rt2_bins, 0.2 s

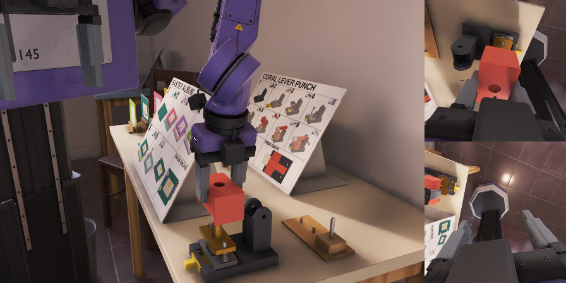R 334 -133 1134, 0 0 -100, 0 -100 0, 94. L 387 108 925, -18 11 -98, -50 -87 -1, 53. Base. Camera 733 -337 1190, -60 74 -30, 78 63 -1

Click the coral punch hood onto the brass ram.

0 128 128 128 128 128 128 0 128 126 122 128 128 128 137 128 128 128
